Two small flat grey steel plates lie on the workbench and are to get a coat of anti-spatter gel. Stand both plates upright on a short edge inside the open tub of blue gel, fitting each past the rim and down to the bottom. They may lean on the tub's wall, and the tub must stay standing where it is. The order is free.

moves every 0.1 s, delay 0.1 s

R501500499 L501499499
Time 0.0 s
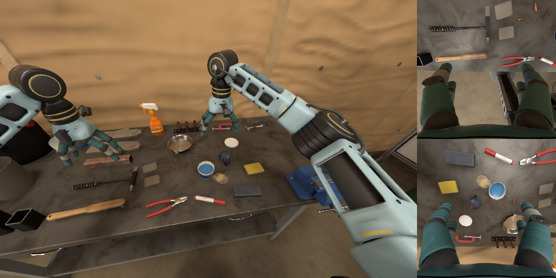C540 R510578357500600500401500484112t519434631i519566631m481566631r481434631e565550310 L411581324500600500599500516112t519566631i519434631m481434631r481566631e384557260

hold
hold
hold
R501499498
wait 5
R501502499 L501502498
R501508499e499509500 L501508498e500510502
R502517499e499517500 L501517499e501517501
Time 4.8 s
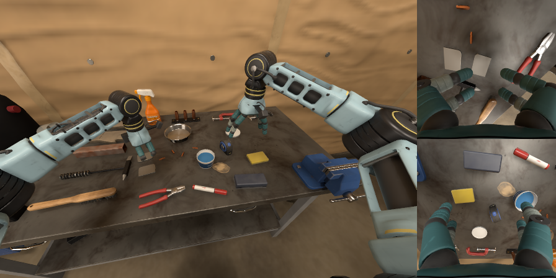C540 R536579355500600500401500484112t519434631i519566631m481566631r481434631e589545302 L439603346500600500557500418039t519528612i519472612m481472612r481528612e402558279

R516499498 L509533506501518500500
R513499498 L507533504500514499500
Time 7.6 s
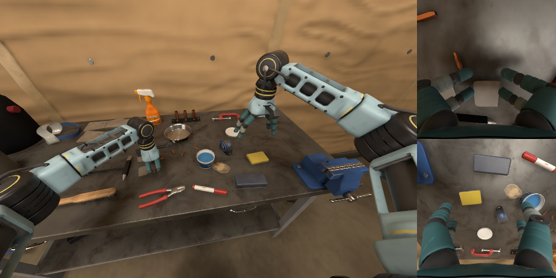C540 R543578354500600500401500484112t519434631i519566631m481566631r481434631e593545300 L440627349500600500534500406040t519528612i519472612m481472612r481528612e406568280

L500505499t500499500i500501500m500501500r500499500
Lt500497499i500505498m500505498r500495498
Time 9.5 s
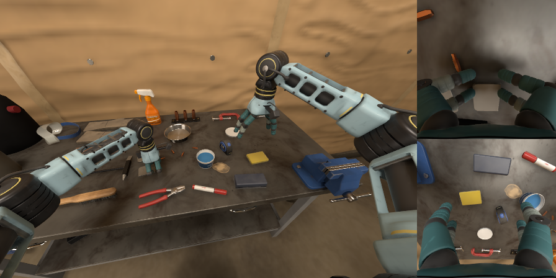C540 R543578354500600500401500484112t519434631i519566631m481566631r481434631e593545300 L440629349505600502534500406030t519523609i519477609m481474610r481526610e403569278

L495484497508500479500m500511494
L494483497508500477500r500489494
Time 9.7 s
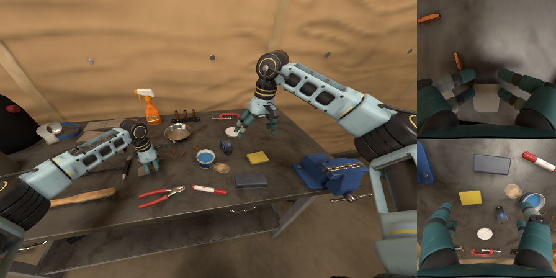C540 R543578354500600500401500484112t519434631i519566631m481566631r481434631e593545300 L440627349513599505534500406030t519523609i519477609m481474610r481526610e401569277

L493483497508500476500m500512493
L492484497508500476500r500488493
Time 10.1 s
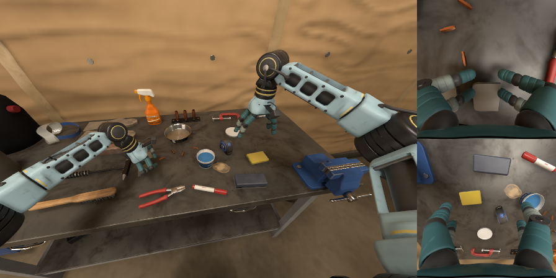C540 R543578354500600500401500484112t519434631i519566631m481566631r481434631e593545300 L439622349538591514534500406030t519523609i519477609m481474610r481526610e393571269

L490486495509500476500m500513492
L490485495508500477500m500514492r500486492
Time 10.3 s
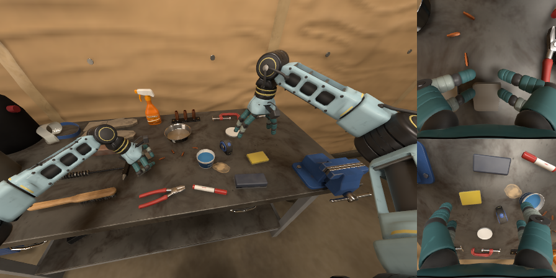C540 R543578354500600500401500484112t519434631i519566631m481566631r481434631e593545300 L438619349550585518534500406030t519523609i519477609m481474610r481526610e390573264

L490484495508500480500
L493478496507501482500r500485491
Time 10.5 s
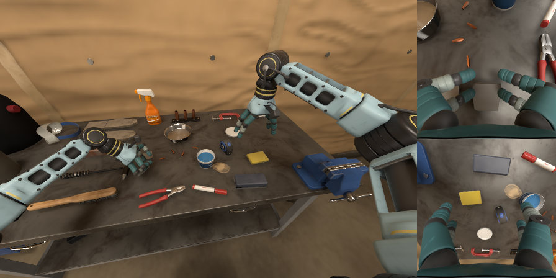C540 R543578354500600500401500484112t519434631i519566631m481566631r481434631e593545300 L436617348561576522534500406030t519523609i519477609m481474610r481526610e387575260

L496471496506501483500m500515491
L505463498506501483500r500484491e497500495
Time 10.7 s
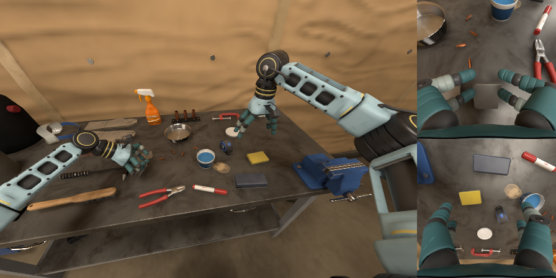C540 R544578354500600500401500484112t519434631i519566631m481566631r481434631e593545300 L435614348569568525534500406030t519523609i519477609m481474610r481526610e386576257

L515457499506501483500m500516490e498497499
L528455501506502483500r500483490e502500504
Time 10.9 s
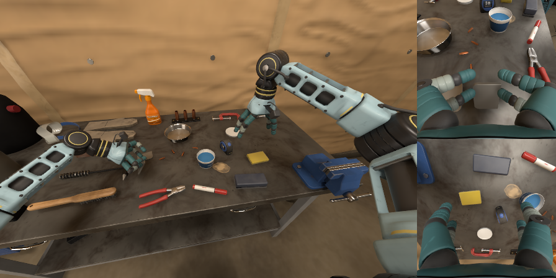C540 R543578354500600500401500484112t519434631i519566631m481566631r481434631e593545300 L435608347575560527534500406030t519523609i519477609m481474610r481526610e385577256

L539458503505502483500m500517490
L549464505505502484500r500483489
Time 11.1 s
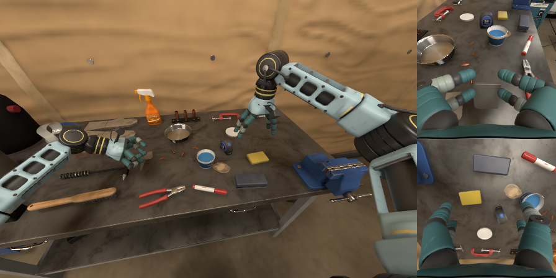C540 R544578354500600500401500484112t519434631i519566631m481566631r481434631e594545300 L439600348581552528533500406030t519523609i519477609m481474610r481526610e385576256

L555471507505502484500m500517489r500482489
L559478507505502486500m500518489
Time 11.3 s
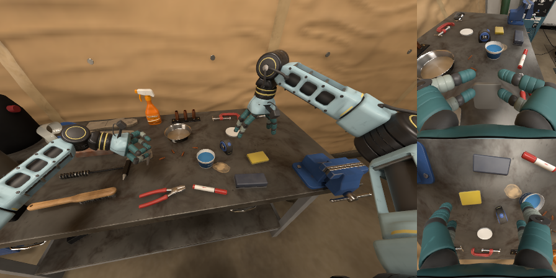C540 R543578354500600500401500484112t519434631i519566631m481566631r481434631e593545300 L447594349586543529532500405030t519523609i519477609m481474610r481526610e386577257

L562485508504502488500r500481488
L564490508503502491500m500519488e525510524
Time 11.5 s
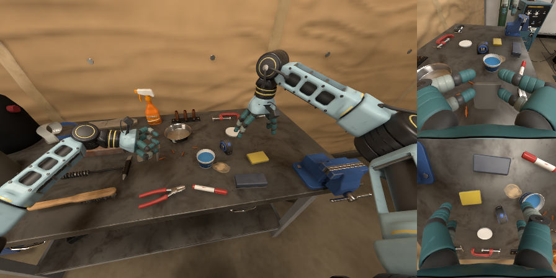C540 R543578354500600500401500484112t519434631i519566631m481566631r481434631e593545300 L456589350589535529531500405030t519523609i519477609m481474610r481526610e389579260

L566495509502502494500r500480487
L567500509
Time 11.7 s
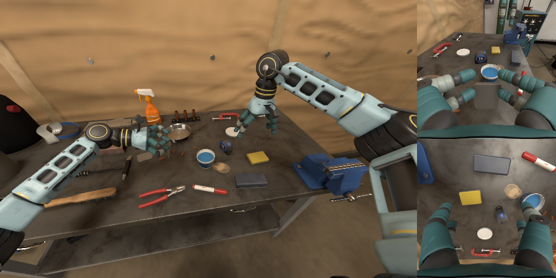C540 R543578354500600500401500484112t519434631i519566631m481566631r481434631e593545300 L467587352591529528529500404030t519523609i519477609m481474610r481526610e393582264

L567505510501501498500m500520487r500480486
L562510509501501499500r500479486
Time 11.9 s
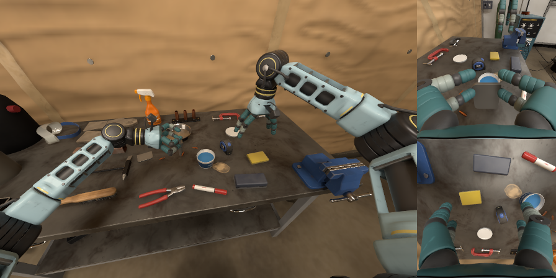C540 R543578354500600500401500484112t519434631i519566631m481566631r481434631e593545300 L478587354593527527528500404030t519523609i519477609m481474610r481526610e398583268

L553513507m500521486
L540513505500501500500r500479485
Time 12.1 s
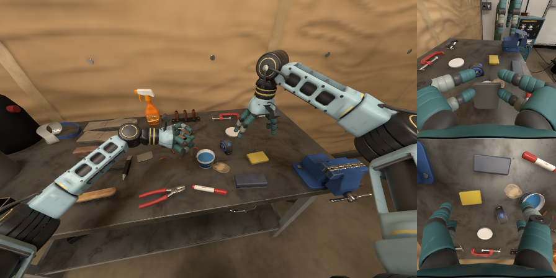C540 R543578354500600500401500484112t519434631i519566631m481566631r481434631e593545300 L488589356593525526527500404030t519523609i519477609m481474610r481526610e404584273

L527512502r500478485
L515509501m500522485r500478484e512500507
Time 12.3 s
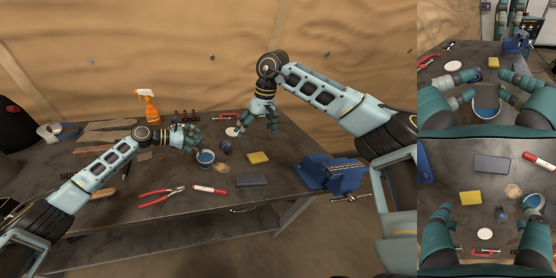C540 R543578354500600500401500484112t519434631i519566631m481566631r481434631e593545300 L496591357593525526526500404030t519523609i519477609m481474610r481526610e408585275

hold
Lm500522484r500477483
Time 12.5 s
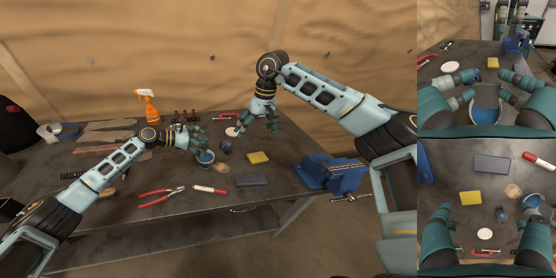C540 R543578354500600500401500484112t519434631i519566631m481566631r481434631e593545300 L500593357593525525526499403030t519523609i519477609m481474610r481526610e411586276

Lm500523484
hold
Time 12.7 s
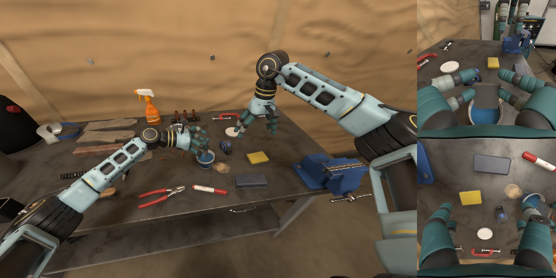C540 R543578354500600500401500484112t519434631i519566631m481566631r481434631e593545300 L500593357593525525526499404030t519523609i519477609m481474610r481526610e411586277

Lm500523483r500476482
L500500498m500524483
L500502499m500524482r500476481
L501506499r500475481
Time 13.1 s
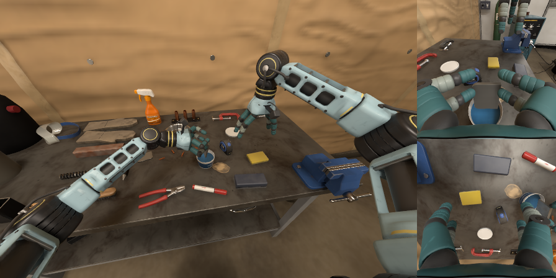C540 R543578354500600500401500484112t519434631i519566631m481566631r481434631e593545300 L500593357593525525526500404030t519523609i519477609m481474610r481526610e411586277

L503512500m500525481
L505518501501500500500
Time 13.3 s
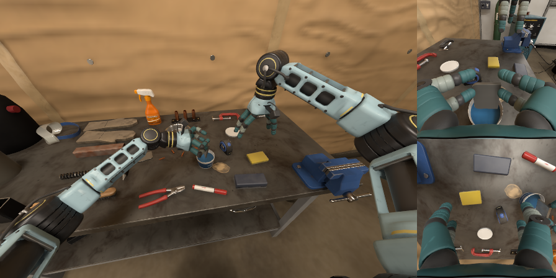C540 R543578354500600500401500484112t519434631i519566631m481566631r481434631e593545300 L500594358593525525526500404030t519523609i519477609m481474610r481526610e411586277

L507523501
L507525501r500474480
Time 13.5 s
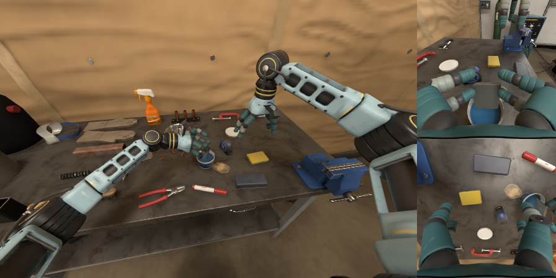C540 R543578354500600500401500484112t519434631i519566631m481566631r481434631e593545300 L501597358593525525526500404030t519523609i519477609m481474610r481526610e413587277

L506523501m500526480
L505521500
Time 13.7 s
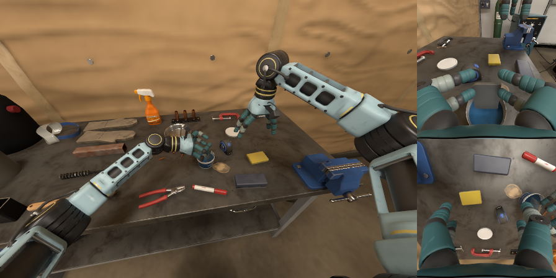C540 R543578354500600500401500484112t519434631i519566631m481566631r481434631e593545300 L503602358593525525526500403030t519523609i519477609m481474610r481526610e416590276

L503517499
L502514499r500473480
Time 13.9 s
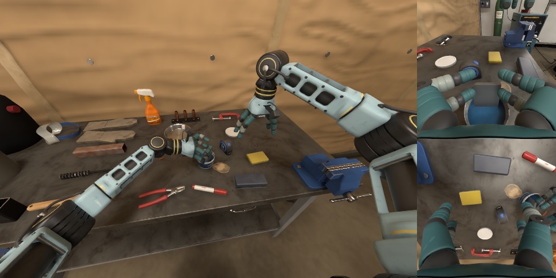C540 R543578354500600500401500484112t519434631i519566631m481566631r481434631e593545300 L503605359593525525526500403030t519523609i519477609m481474610r481526610e417591276

L501510498m500527480
L500506499r500473479
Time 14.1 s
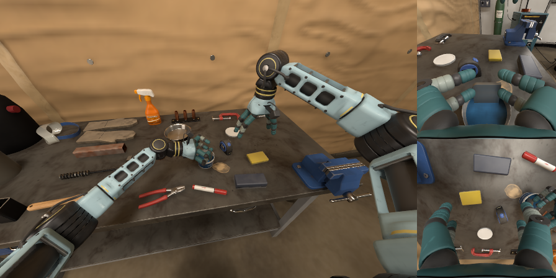C540 R543578354500600500401500484112t519434631i519566631m481566631r481434631e593545300 L504608359593525525526500403030t519523609i519477609m481474610r481526610e418592276

Lm500527479
hold
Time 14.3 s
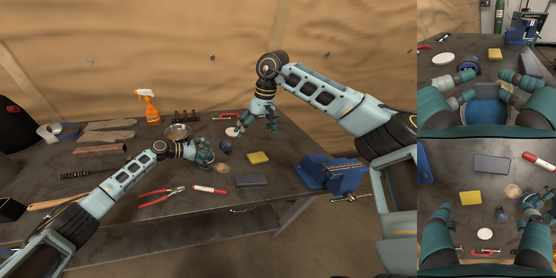C540 R543578354500600500401500484112t519434631i519566631m481566631r481434631e593545300 L504609359593525525526500404030t519523609i519477609m481474610r481526610e418593276

hold
hold
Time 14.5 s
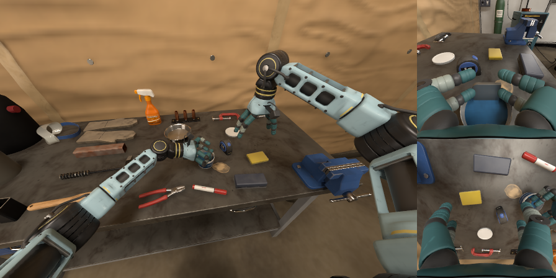C540 R543578354500600500401500484112t519434631i519566631m481566631r481434631e593545300 L504609359593525526526500404030t519523609i519477609m481474610r481526610e418593276

L498501498t500511508i500487509m500522494r500477494
L497501498t500512508m500521497r500478497
Lt500511507m500520499r500480499
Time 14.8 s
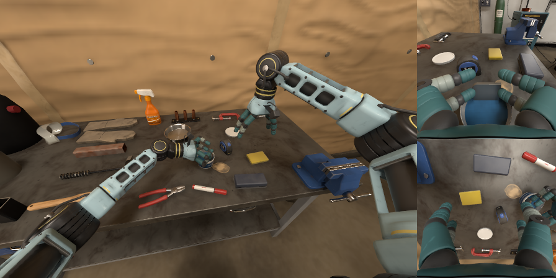C540 R543578354500600500401500484112t519434631i519566631m481566631r481434631e593545300 L504609359593525526526500404034t519525611i519475610m481474611r481526611e418592276

L496501498m500518498r500482498
Lm500517496r500484496
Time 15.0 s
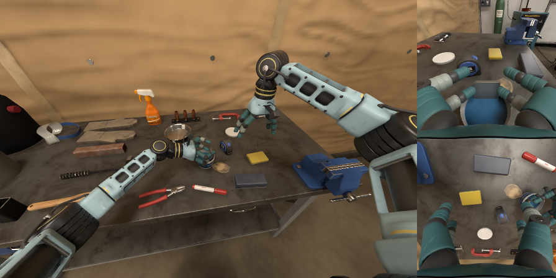C540 R543578354500600500401500484112t519434631i519566631m481566631r481434631e593545300 L504609359593525526526500404052t519534617i519466617m481474616r481525617e418593276

L497501498i500499501m500514496r500486496
Lm500512495r500488495
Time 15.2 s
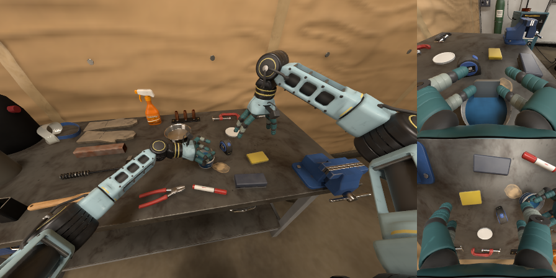C540 R543578354500600500401500484112t519434631i519566631m481566631r481434631e593545300 L503609359593525526526500404055t519536618i519465618m481475619r481525619e418593276

Lm500510495r500490495
L498500499m500508496r500492495
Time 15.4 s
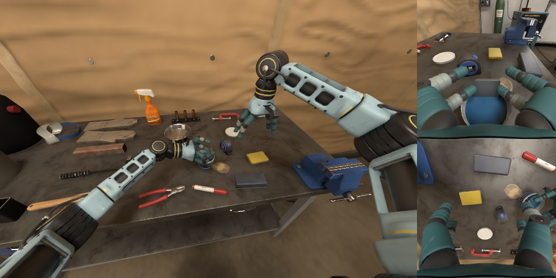C540 R543578354500600500401500484112t519434631i519566631m481566631r481434631e593545300 L503609359593525526526500404056t519536618i519464618m481475619r481525619e417593276

Lm500506496r500494496
Lm500504497r500496496
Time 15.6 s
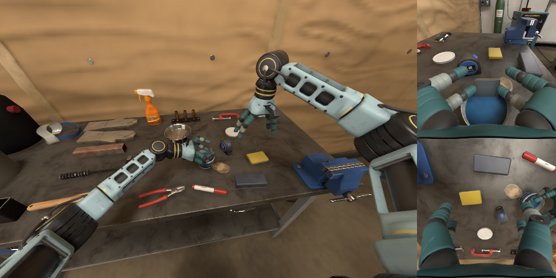C540 R543578354500600500401500484112t519434631i519566631m481566631r481434631e593545300 L503610359593525526526500404056t519536618i519464618m481475619r481525619e417593275

Lm500502497r500498497
L499499499m500500498r500500498
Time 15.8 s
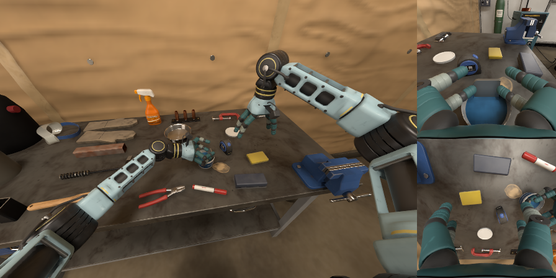C540 R543578354500600500401500484112t519434631i519566631m481566631r481434631e593545300 L503610359593525526526500404056t519536618i519464618m481475618r481525618e417593276

Lm500498499r500502499
Lm500496500r500503500
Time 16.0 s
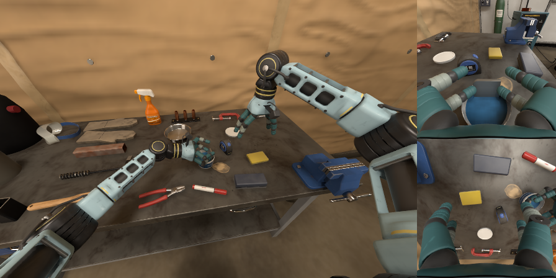C540 R543578354500600500401500484112t519434631i519566631m481566631r481434631e593545300 L503610359593525526526500404056t519536618i519464618m481475617r481526617e417593276

Lm500492501r500505500
Lm500491502r500507502
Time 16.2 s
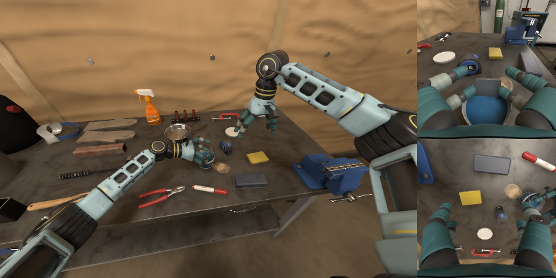C540 R543578354500600500401500484112t519434631i519566631m481566631r481434631e593545300 L503610359593525526526500404056t519536618i519464618m481474616r481527616e417593275

Lr500507502
L499499498m500495501r500506502
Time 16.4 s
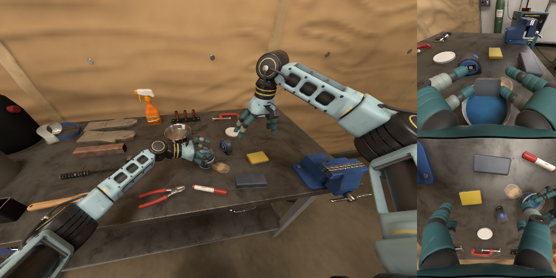C540 R543578354500600500401500484112t519434631i519566631m481566631r481434631e593545300 L503610359593525526526500404056t519536618i519464618m481469617r481530617e417593275

hold
hold
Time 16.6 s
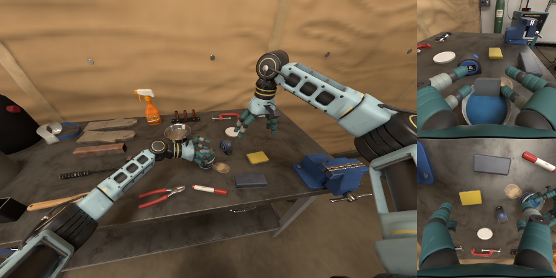C540 R543578354500600500401500484112t519434631i519566631m481566631r481434631e593545300 L503610359593525526526500404056t519536618i519464618m481465618r481534618e417593275

L498494498
L494488498t500492494i500508494m500507494r500493494
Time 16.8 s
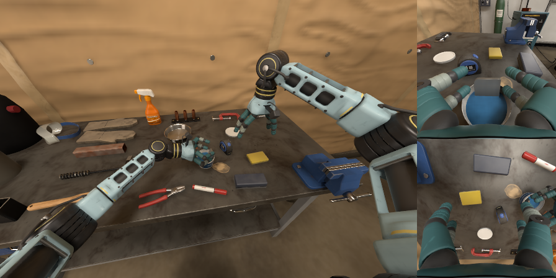C540 R543578354500600500401500484112t519434631i519566631m481566631r481434631e593545300 L502610359593525526526500404056t519536618i519464618m481464618r481536619e417593275

L486477497500500501500
L477467497499500503500e479481501
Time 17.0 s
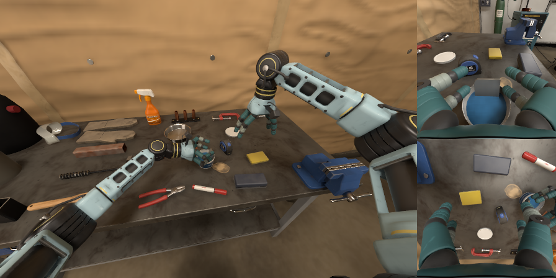C540 R543578354500600500401500484112t519434631i519566631m481566631r481434631e593545300 L502608358593525526526500404053t519534617i519465618m481465617r481535618e416592275

L465461499498499507500t500496499i500506498m500507498r500494498e472471502
L455459501497499511500t500499500i500501500m500501500r500499500e469464502
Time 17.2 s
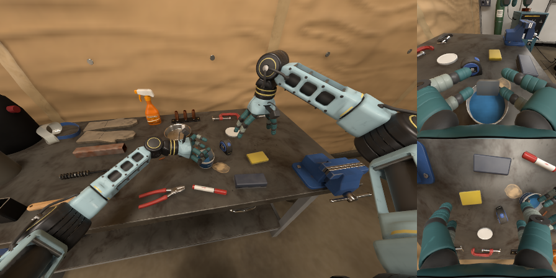C540 R543578354500600500401500484112t519434631i519566631m481566631r481434631e593545300 L497602358593527526527500404041t519528612i519471613m481471613r481529613e410587275

L447463504496498514500i500500499r500500499e471461502
L442467506495497517500t500501500m500498500
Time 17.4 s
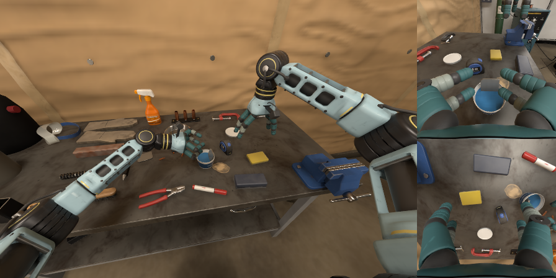C540 R543578354500600500401500484112t519434631i519566631m481566631r481434631e593545300 L492597358591532526527500404038t519527613i519473613m481474613r481527613e408584275

L439475508494496519500
L437482510493496521500
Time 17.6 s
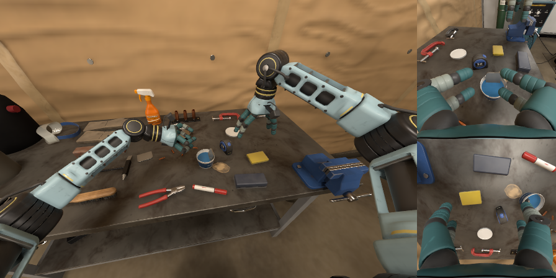C540 R543578354500600500401500484112t519434631i519566631m481566631r481434631e593545300 L483591359587540527529500404039t519527613i519472612m481473613r481528613e403578275

L436490511493496522500
L437497512492495522500
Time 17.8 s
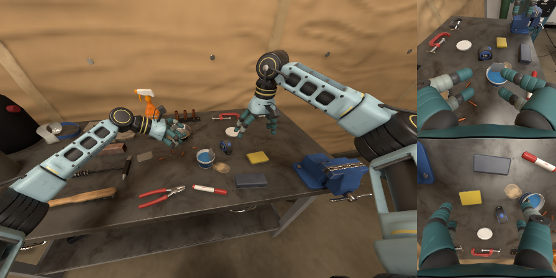C540 R543578354500600500401500484112t519434631i519566631m481566631r481434631e593545300 L472588361582551527531500405039t519528613i519472612m481472613r481528612e400572275

L438505512492495522500
L440513512491495522500
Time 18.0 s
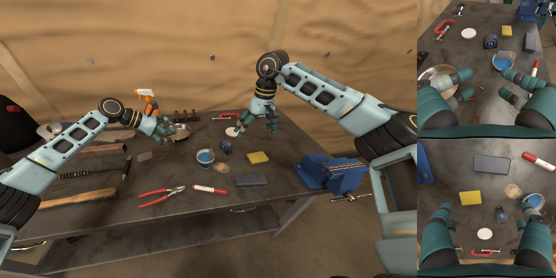C540 R543578354500600500401500484112t519434631i519566631m481566631r481434631e593545300 L462587363574562526533500406039t519528613i519472612m481472613r481528612e399567276

L443522512491495522500e513479511
L447531511491495522500
